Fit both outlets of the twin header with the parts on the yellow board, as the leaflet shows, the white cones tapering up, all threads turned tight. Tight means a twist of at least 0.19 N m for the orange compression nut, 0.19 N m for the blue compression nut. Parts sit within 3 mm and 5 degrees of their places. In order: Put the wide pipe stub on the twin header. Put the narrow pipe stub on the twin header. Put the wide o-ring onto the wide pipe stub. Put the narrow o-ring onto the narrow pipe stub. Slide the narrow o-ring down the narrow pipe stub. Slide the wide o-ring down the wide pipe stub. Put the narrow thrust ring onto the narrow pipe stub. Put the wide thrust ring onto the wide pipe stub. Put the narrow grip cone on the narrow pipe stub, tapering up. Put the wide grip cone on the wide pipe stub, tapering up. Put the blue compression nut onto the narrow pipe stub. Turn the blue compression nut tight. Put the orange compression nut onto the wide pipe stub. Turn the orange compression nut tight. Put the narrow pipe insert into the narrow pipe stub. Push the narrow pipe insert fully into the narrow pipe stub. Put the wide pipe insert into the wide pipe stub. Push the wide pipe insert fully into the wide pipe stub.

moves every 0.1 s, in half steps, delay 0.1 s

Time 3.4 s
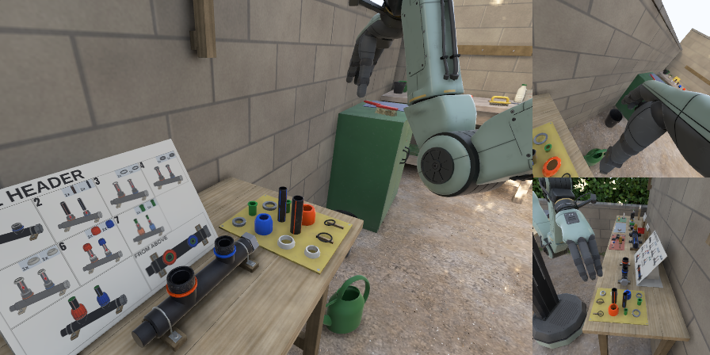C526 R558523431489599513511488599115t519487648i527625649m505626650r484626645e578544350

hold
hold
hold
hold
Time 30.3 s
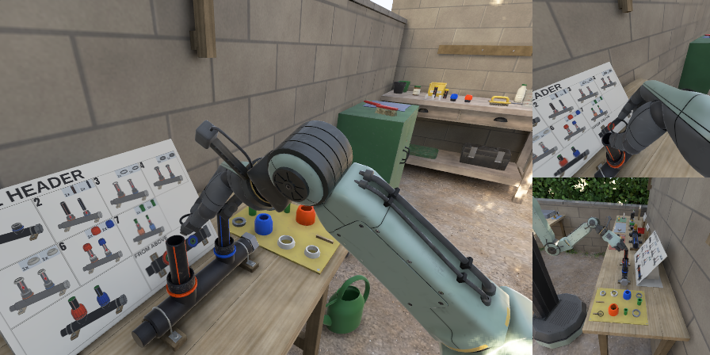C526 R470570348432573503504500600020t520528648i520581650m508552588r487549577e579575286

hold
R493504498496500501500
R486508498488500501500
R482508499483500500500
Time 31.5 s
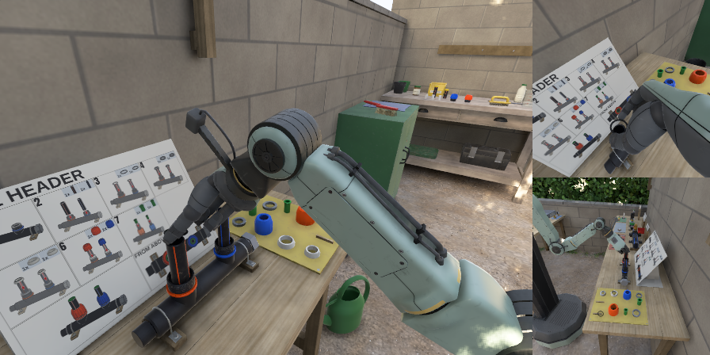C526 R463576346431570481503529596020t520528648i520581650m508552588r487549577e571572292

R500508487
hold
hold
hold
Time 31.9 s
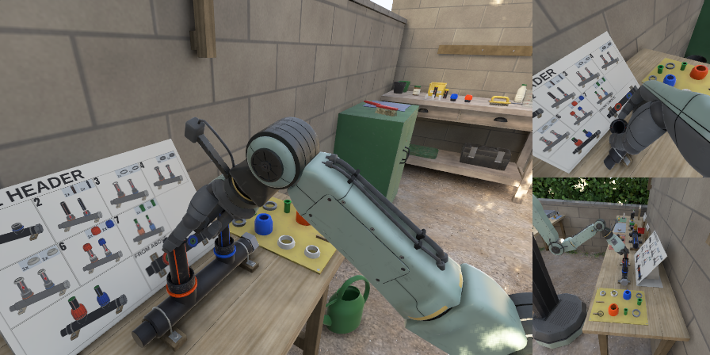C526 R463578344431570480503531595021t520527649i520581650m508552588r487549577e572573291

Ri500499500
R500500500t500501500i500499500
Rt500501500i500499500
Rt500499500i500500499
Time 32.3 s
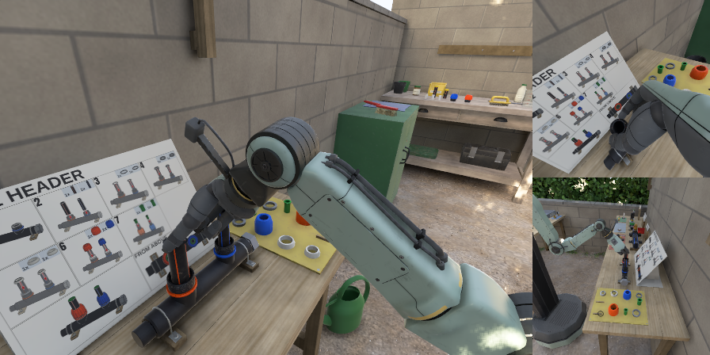C526 R463578345431570480503531595022t519526649i520583650m508552588r487549577e572573291

Ri500501500
Rt500499500
Rt500497500i499503500
Rt500496500i499506500m500500501r500500501
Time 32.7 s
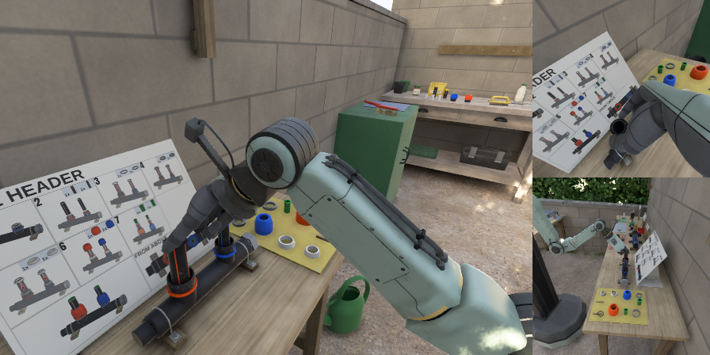C526 R463578345431570480503531595024t519525649i520584650m508552588r487549577e572573291

hold
Rt500499500m500500502r500499502
Rt500501500
hold
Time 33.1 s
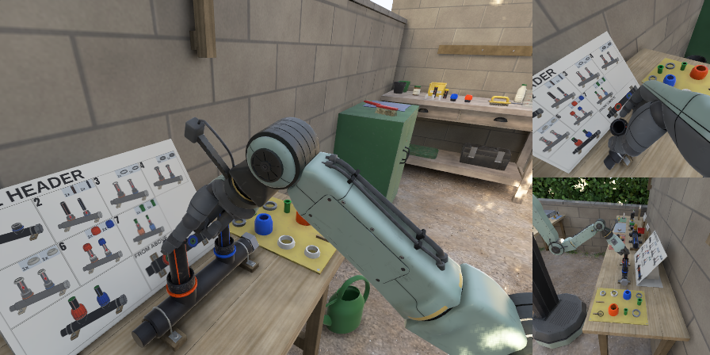C526 R463578345431570480503531595030t519522649i519590650m508552589r487548579e572573291

hold
R500496500
R500492500506500501500
R500486500514500499500
R500482497524500499500
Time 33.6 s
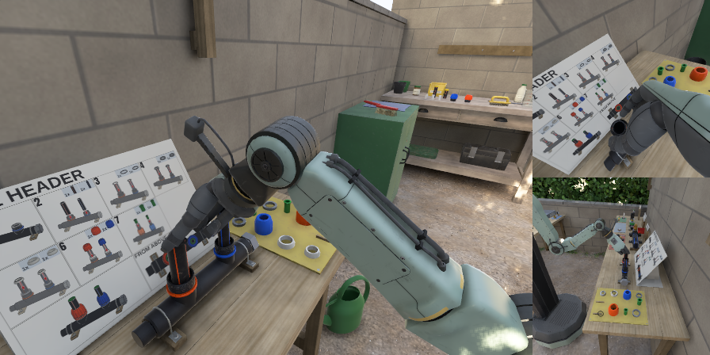C526 R463577345431570482503528596029t519523649i519590650m508552589r487548579e572573291

R499478496529500499500
R499478496530500500500
R499484496526500501500
R501490494520500500500
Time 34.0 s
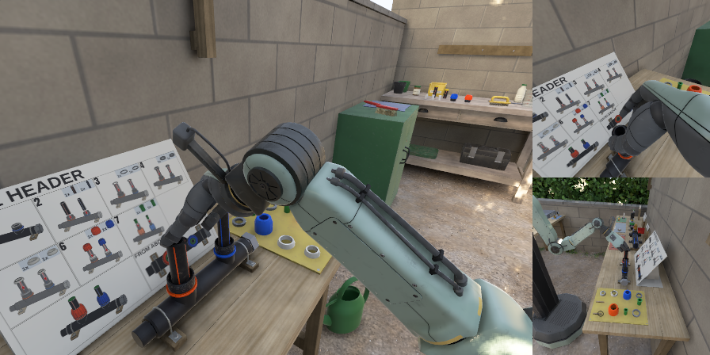C526 R463573345431573497503507600029t519523649i519590650m508552589r487548579e574573288

R500494497
R499498498503500500500
hold
hold
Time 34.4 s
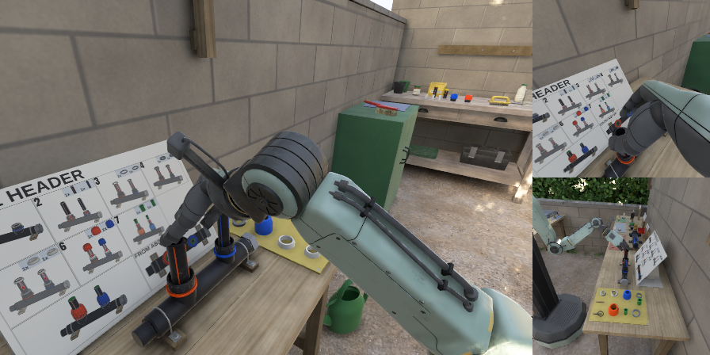C526 R463572344431573502503500600029t519523649i519590650m508552589r487548579e575574286

R515494504500502500500t500501500i500499500
R534488509499504498500
R557488523500506497500
R575494537499508496500
R584504550499510496500
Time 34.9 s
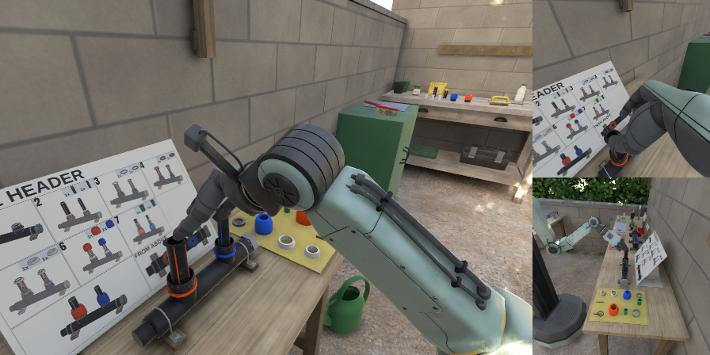C526 R470570347432574504506500600029t519523649i519589650m508552589r487548579e579575285

R587512557499512496500
R588518562500514493500
R585522561500516493500
R585526561500518493500
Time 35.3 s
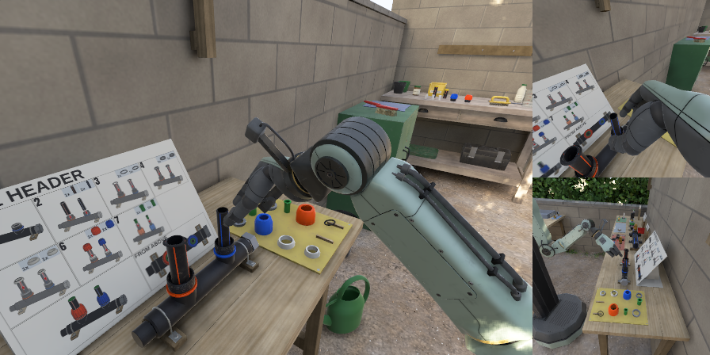C526 R489572359436576509515500599028t519523649i519589650m508552589r487548579e587576284

R584528563500518493500
R582530564498518491500
R580532565498520491500
R580534565498520491500
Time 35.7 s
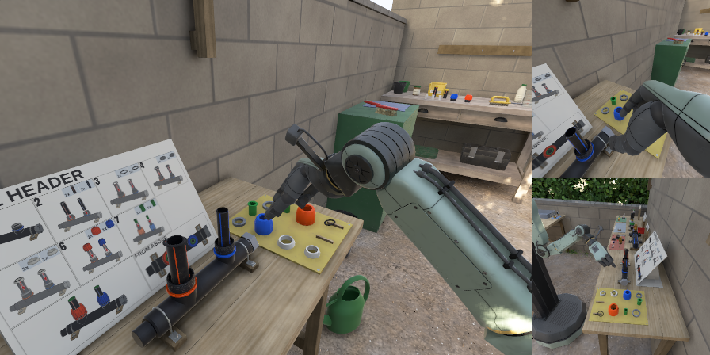C526 R508578373441579516527500596028t519523649i519589650m508552589r487548579e593577283

R579536566498520491500
R579538566500518493500
R576540566498518494500
R575542564497518492500
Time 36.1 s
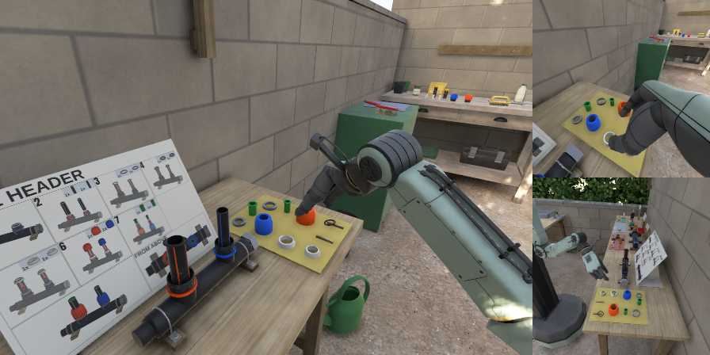C526 R526586388448583522540500592028t519523649i519589650m508552589r487548579e595577284

R575542564497518492500
R573548565498516494500
R572550564498516494500
R567554560498514494500
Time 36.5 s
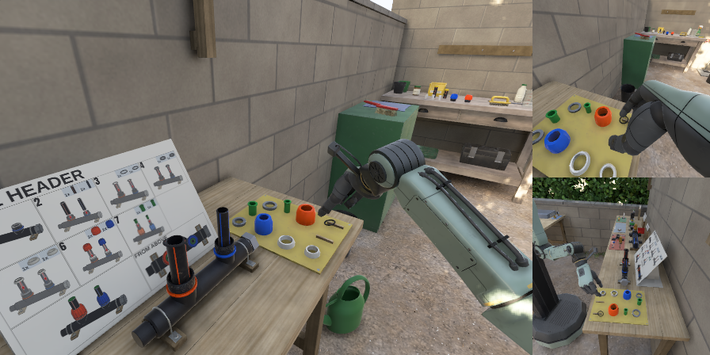C526 R543596402455585526551501586028t519523649i519589650m508552589r487548579e594577287

R556556553499510496500
R538550534500508497500
R519538519
R508520507500502497500
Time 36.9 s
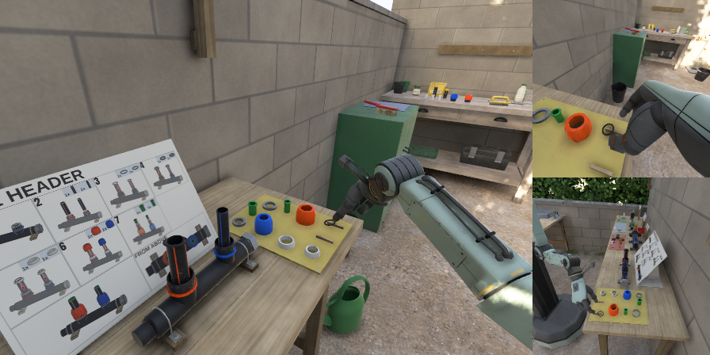C526 R556608413459587527557501582028t519523649i519589650m508552589r487548579e594576291

R501506502
hold
hold
R488514507502502499500
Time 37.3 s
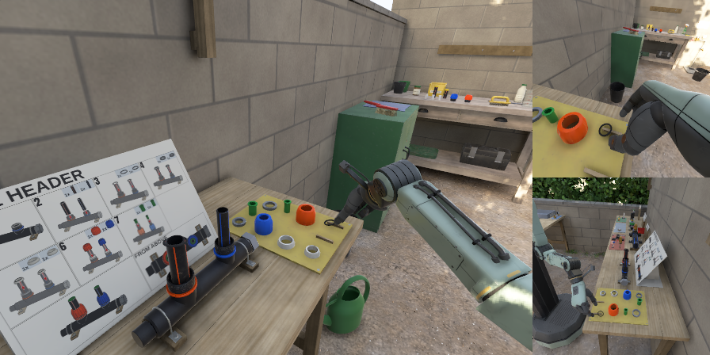C526 R557610414460587528558500581028t519523649i519589650m508552589r487548579e594576291

R478528514
R475532516
R476530518
R481522514
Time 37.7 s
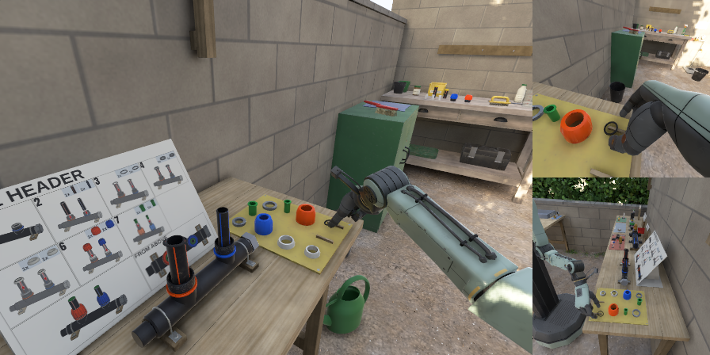C526 R553615416461587529559500581028t519523649i519589650m508552589r487548579e593576294

R488516507
R494508502
R498508501500502500500
hold
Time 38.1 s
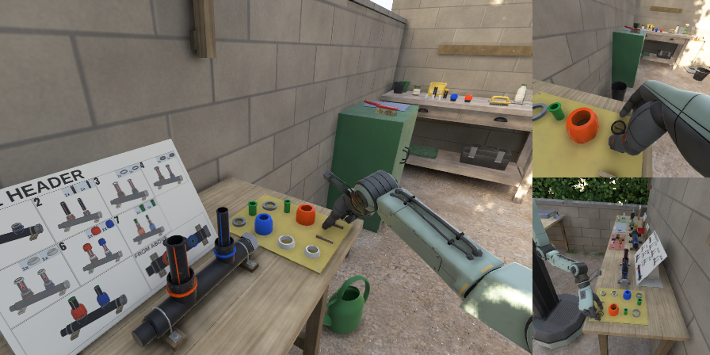C526 R550618418461587529559500581027t520524649i519589650m508552589r487548579e591575296

R498508501
hold
R499504498498500497500
R500500497494500492500i500499499
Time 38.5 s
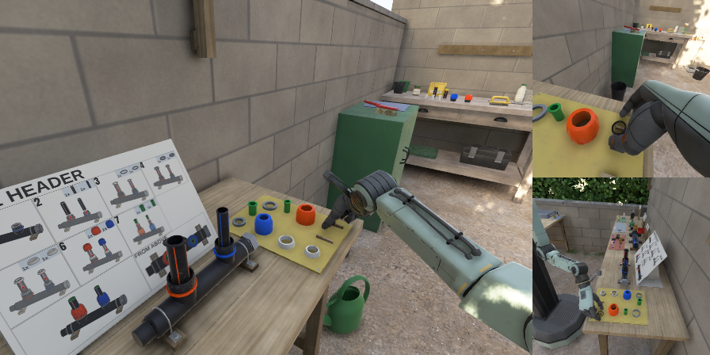C526 R550618419460587529559500581028t520524649i519589650m508552589r487548579e591575296

R500498500492502489500
R498496501492502489500t499499500
R498496501493502490500
R500496500494500489500i500500501
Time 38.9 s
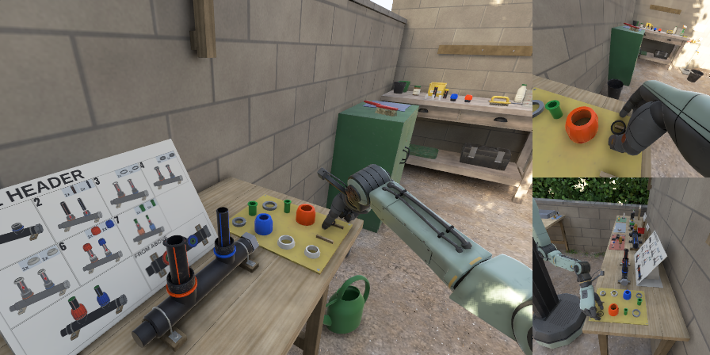C526 R550618419467591525560500580027t520524649i520588649m508552589r487548579e589574299

R498498501496500491500
R497498502495500494500
R498500501492502493500
R498500501494502492500
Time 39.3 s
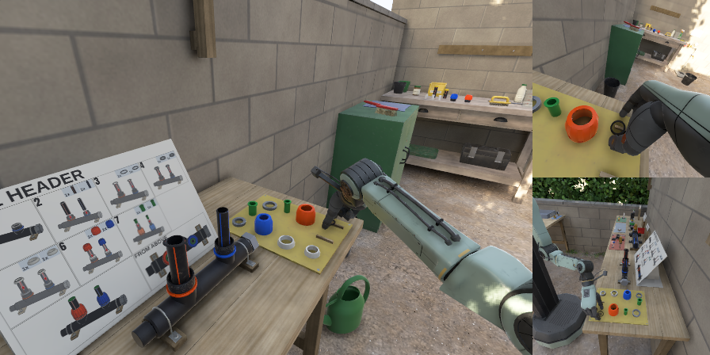C526 R550617419473594521560499580028t519523649i520589650m508552589r487548579e588573302

R497500500494500492500
R497498500494500492500
R498500501494500492500
R498500501494500492500
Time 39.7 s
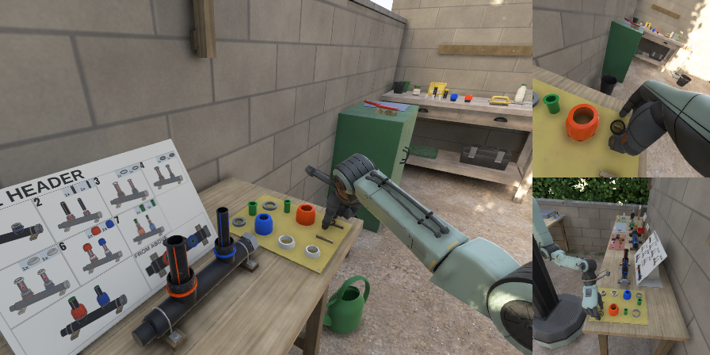C526 R550617419479596517561500579028t519523649i520589650m508552589r487548579e585572305

R498498501495502494500
R498498501495502494500
R498502501494500492500
R498500501494500492500
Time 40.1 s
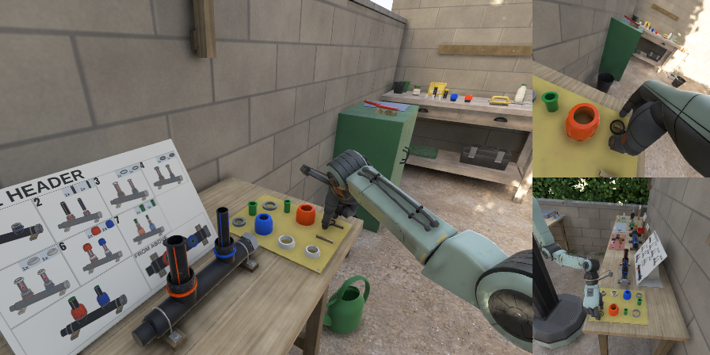C526 R550617419484598513561499579028t519523649i520589650m508552589r487548579e583571308

R498498501494502492500
R498500501492502493500
R498500501492500493500
R498500501494500492500
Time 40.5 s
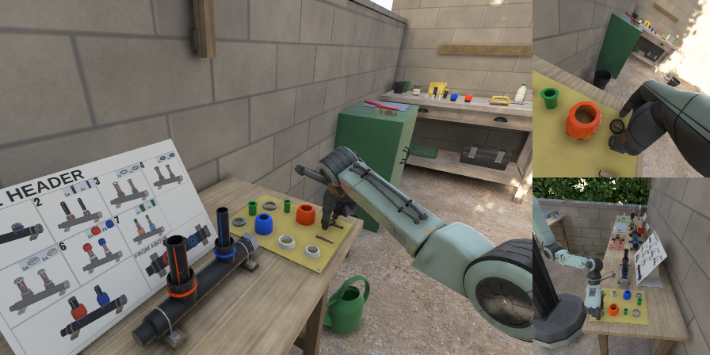C526 R550618419490599509562500578028t519523649i520589650m508552589r487548579e581569312

R498502501494500492500
R497502502493502490500
R498502501494502492500
R498502501495500494500
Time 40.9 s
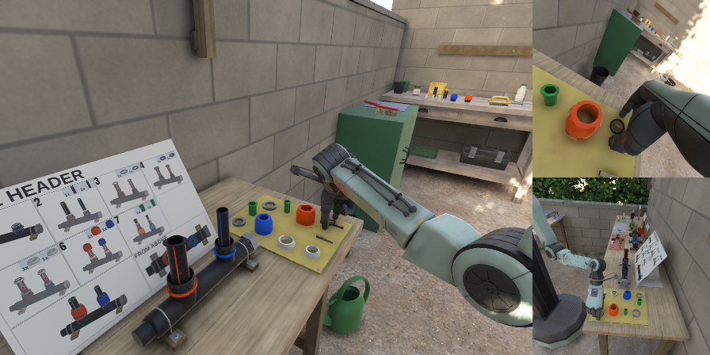C526 R550618419496600504562500578028t519523649i520589650m508552589r487548579e578567315

hold
Ri499500499
hold
Rt500501500
Rt500502500i500499500
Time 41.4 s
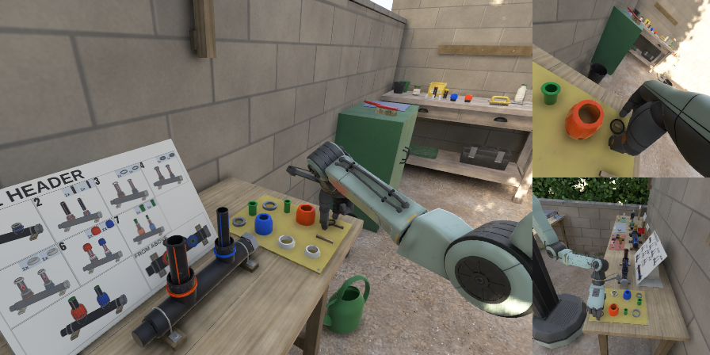C526 R549618419499600501562500578028t519523649i519588649m508552590r487548579e577566317

Rt500505500i500495500
Ri501492501
Rt500505500i500496500
Rt500505500i501496500
Rt500504500i501495500
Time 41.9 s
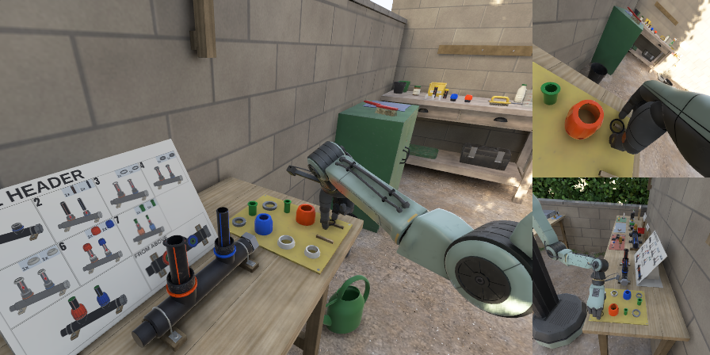C526 R550618419499600501562500578021t520528649i520583650m508552589r487548579e577566317

Rt500504500
Rt500502500i500499500
R500502500t500502499i500499499m500500499r500500499
Rt500503499i500498499m500500498
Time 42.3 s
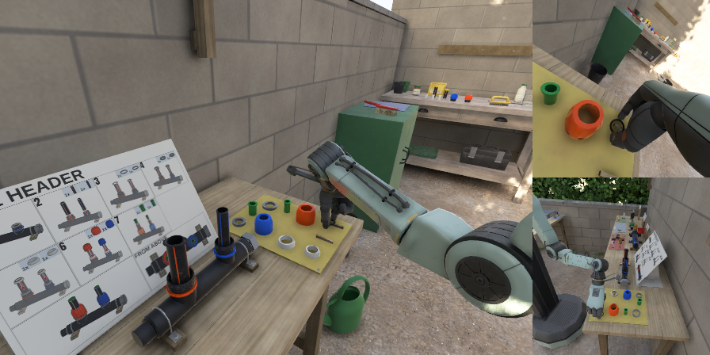C526 R550618419499600502562499578017t520531649i521580650m508552589r487548579e577566317

hold
hold
Rt500502500r500501499
hold
hold
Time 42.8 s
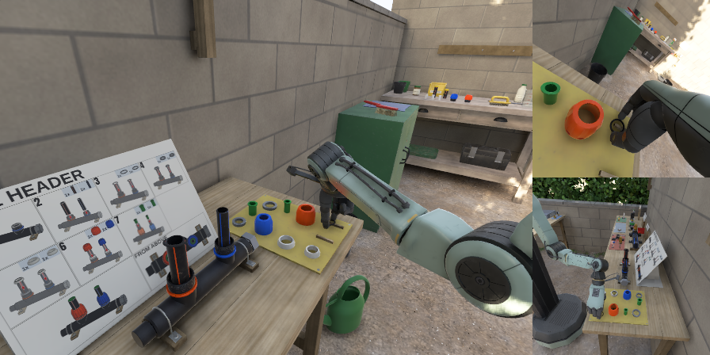C526 R549618419499600501562499578016t520531648i521580650m508552588r487549578e577566317

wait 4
R500500500
hold
R500498500
R500492500
R500484500
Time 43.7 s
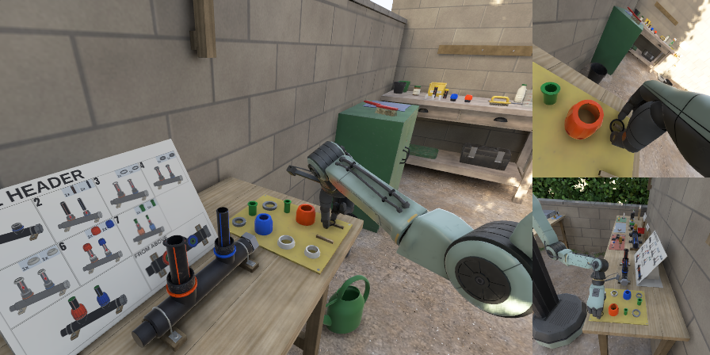C526 R550618419499600501562500578015t520532649i521579650m508552588r487549578e577566317

R497474500
R494466495501498502500
R482458486501494502500i500501500m500500502r500499502
R483472487501494502500
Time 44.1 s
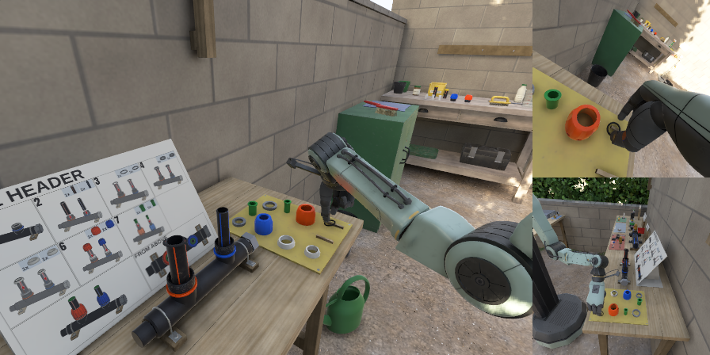C526 R548611418498600502561499579014t520533648i521579650m508552588r487549578e577566317

R492490496i499501500m500500501r500500501
R500500500m500500499r500500499
hold
R500500500r500500499
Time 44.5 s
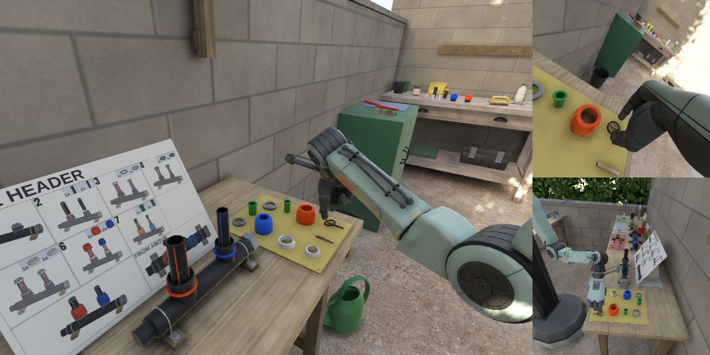C526 R547609417498600503560499580014t520533648i520580650m508552588r487548579e577567315

R500504500500496500500t500499500i500501500
R504510502500492500500t500496500i500504500m500500501r500500501
R508516504498486501500t500493500i499507500
R509522506497478500500t500493500r500500502
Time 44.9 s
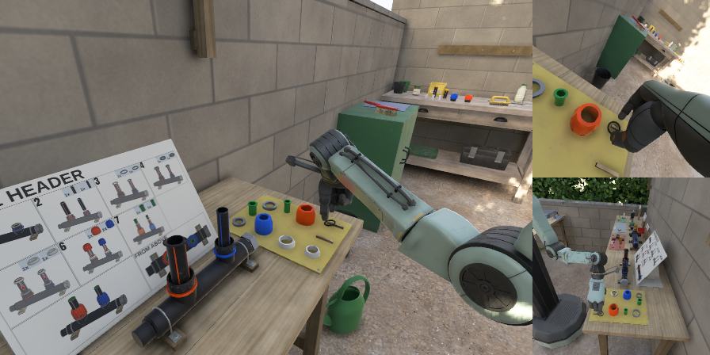C526 R547610417498600502556500583017t520531648i520582650m508552588r487548578e577567315

R509522506499476498500
R508520504500478500500
R507514502502484499500
R506514501502488499500
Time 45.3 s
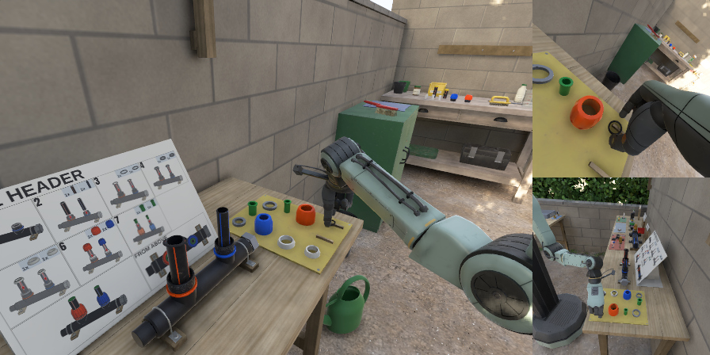C526 R549615418498600500542500591025t519525648i520587650m508552589r487548580e581569313

R503514500500492500500
R501514502
R501508502500498500500
R500504500
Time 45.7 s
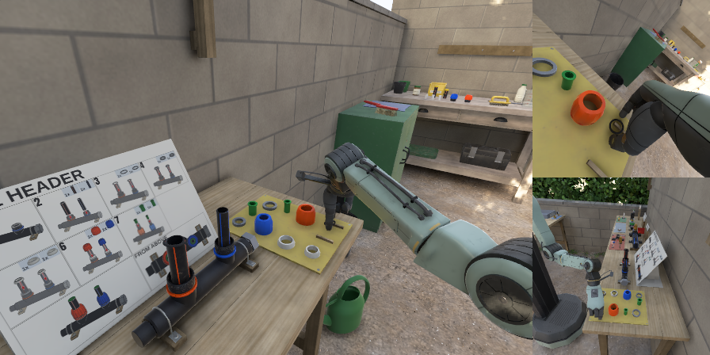C526 R550618419498600500537500593025t519525648i520587650m508552589r487548580e582569312

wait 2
Rt500501500i500501500
Rt500505500i500497500
hold
Ri500496500
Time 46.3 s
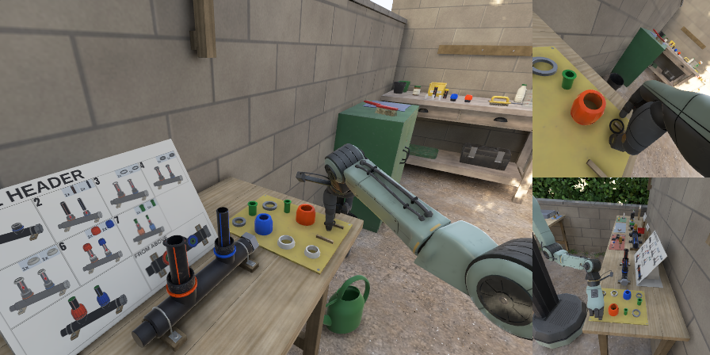C526 R550618418499600501537500593023t520528648i520586650m508552589r487548580e582570312

R500500500t500504500i501496500
hold
Rt500503500i501496500
Ri500496500
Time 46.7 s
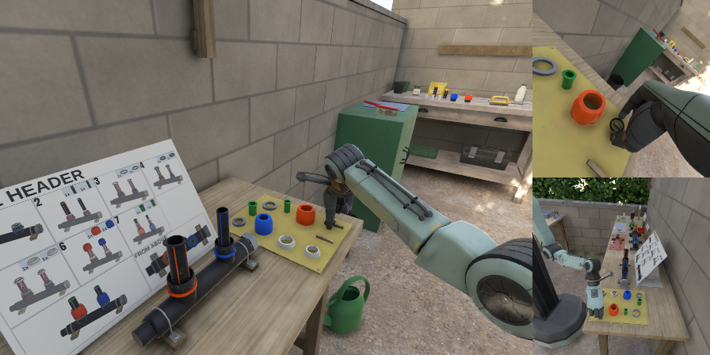C526 R550618419499600501537500593017t520532648i520583650m508552589r487548580e582570312

Ri500498500r500500499
Rm500500498r500500497
Rt500503499i500498499m500500497r500500496
Rm500500497
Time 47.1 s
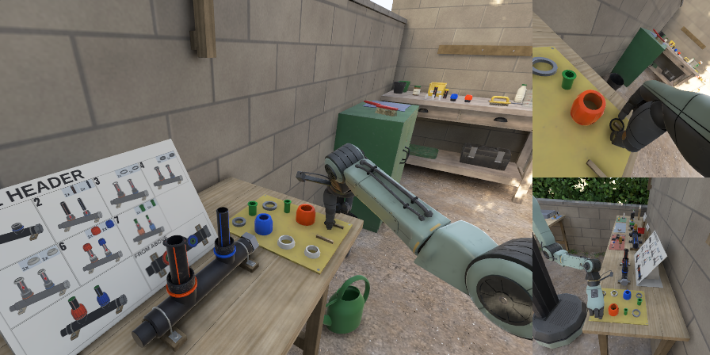C526 R550618419499600501537500593016t520532649i520582650m508552588r487548578e582570312

Rm500500497r500501497
hold
Rt500502500
Rm500500499
R500498500501500502500
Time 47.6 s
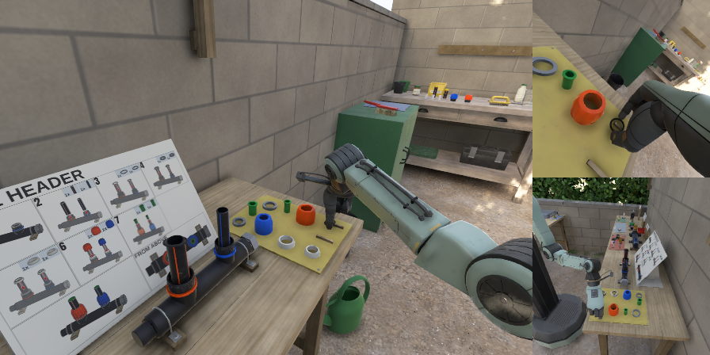C526 R550618418499600500537500593015t520533648i520582649m508552584r487549574e582570312

R500496500501500504500
R502496499502500506500
R504496499503500508500
R504498499504500509500
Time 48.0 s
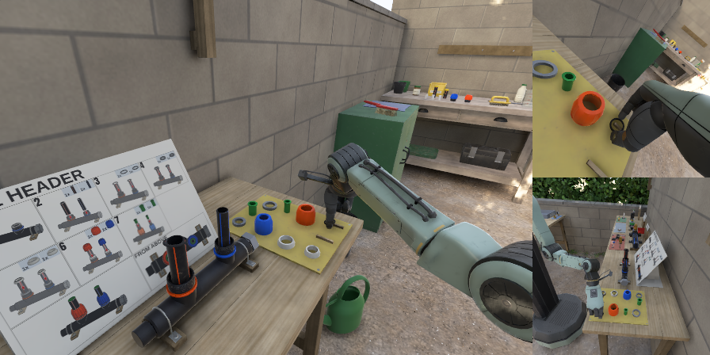C526 R550617418495600502537500593015t520533648i520581649m508552584r487549574e583570311

R502498499504500509500
R502498499504500509500i500498500
R502496499504500509500
R502498499503500508500
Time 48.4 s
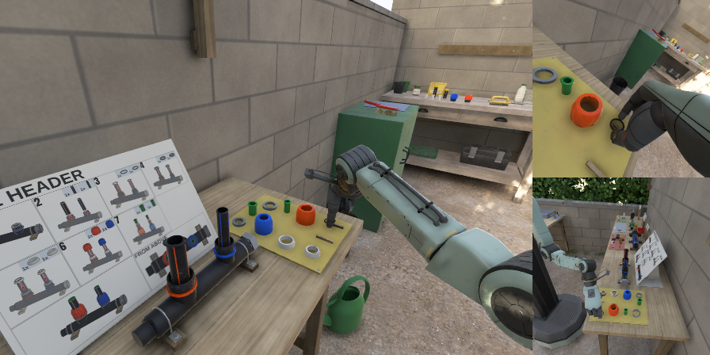C526 R550617419488599505537500593014t520534648i520581649m508552584r487549574e585571308

R502500499503500508500
R503498500504500509500
R504498499503500510500
R503498498503500510500
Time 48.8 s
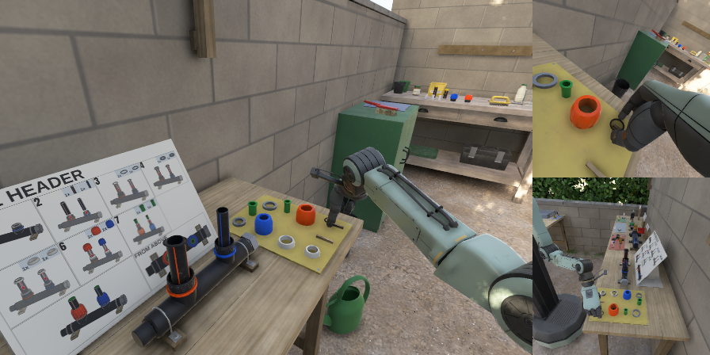C526 R550616418482598507537500593013t520534648i520581650m508552584r487549574e587572306

R503498498503500508500
R508500494503500508500
R514500489503500508500
R514504489
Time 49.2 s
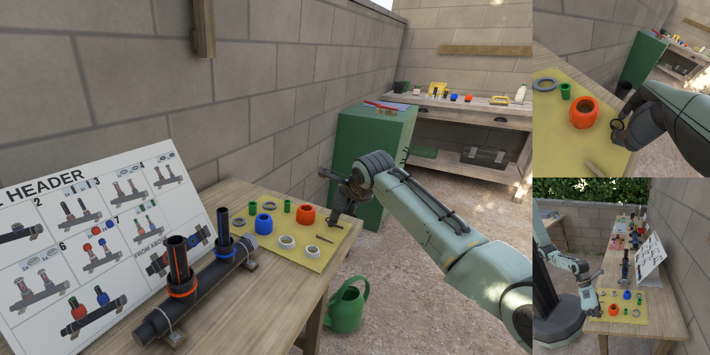C526 R551616418475596510537500593013t520534648i520581650m508552584r487549574e589573303

R512506493501500502500
R508506497501500502500
hold
hold
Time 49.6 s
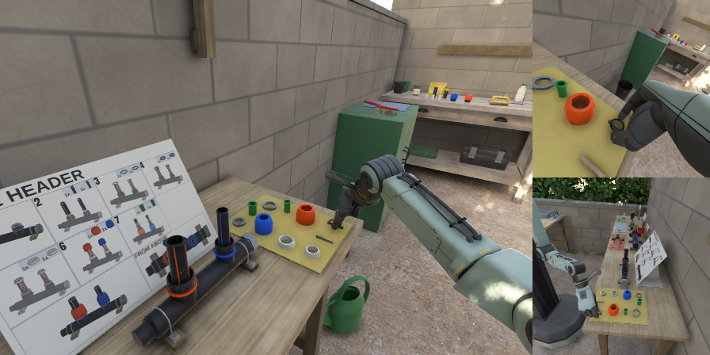C526 R554617416473596511537500593013t520534648i520581650m508552584r487549574e591574300

hold
R499492498
R499484498
R496476498t499502500
R491468494500498500500
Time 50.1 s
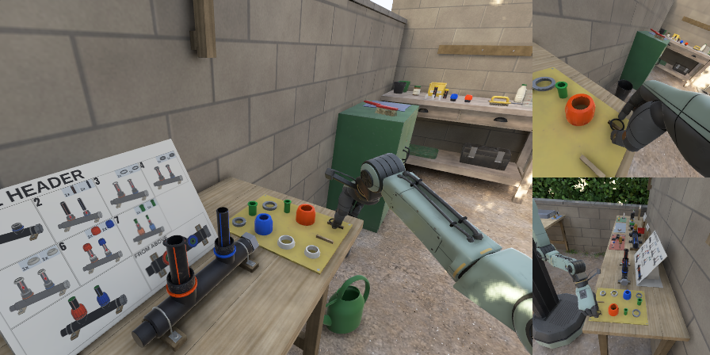C526 R553615416473596511537500593013t520534648i520581650m508552584r487549574e591574300

R478458484500496500500i500498500
R462448476500494500500
R445442466500490500500i500497500
R433440457499486498500
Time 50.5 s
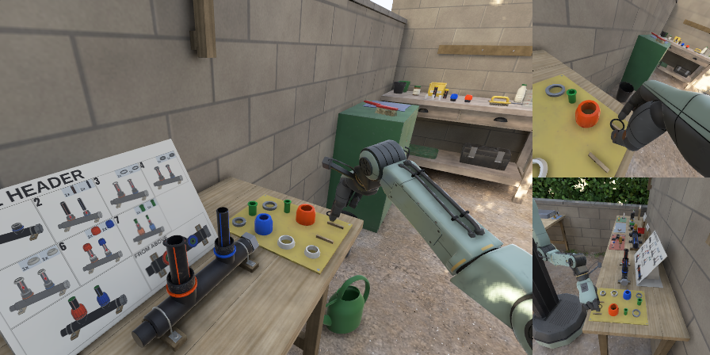C526 R549606413473596510534500594012t519535648i520580650m508552584r487549574e590574300

R427442452497484500500t501502500
R423444453498484501500
R422446451498482501500
R422448451498480501500m500501501r500500501
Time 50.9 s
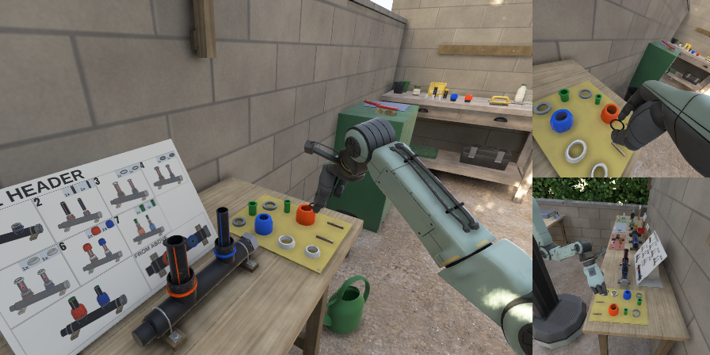C526 R533594403473596507524500597011t519536649i520579650m508552584r487549574e586574300

R422452451500480500500t500501500
R418454449500482500500m500500502r500499502
R418454449498482501500
R418456449498482501500m500500502
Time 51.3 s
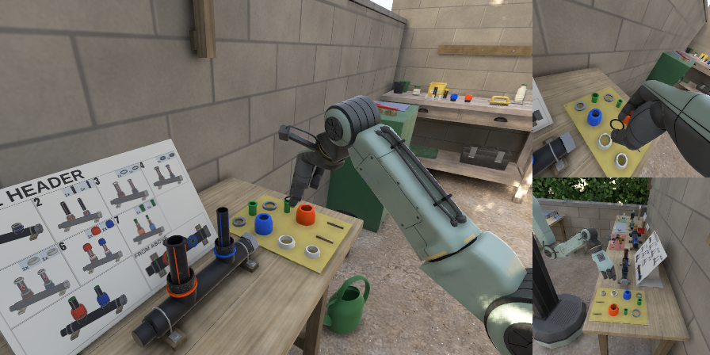C526 R516583391472596504510499599011t520536649i520579650m508553585r487549576e580572301

R418458449498484501500r500500501
R418460446498484501500
R420466450498486501500
R428472454500490500500
